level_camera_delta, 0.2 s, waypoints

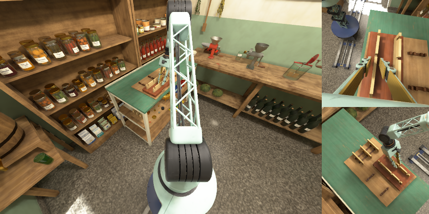R 6 673 974, -24 92 -32, -80 0 59, 34. Camera 768, 0 74 67, 100 0 0

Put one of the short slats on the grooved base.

R500478500500501499500
